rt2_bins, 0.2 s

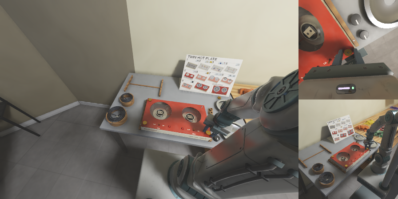R 295 -134 78, 0 0 -100, -50 -87 0, 35. Base. Camera 1 164 633, 65 11 -75, 17 -99 0

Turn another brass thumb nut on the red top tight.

0 128 128 128 129 128 215 174 128 128 128
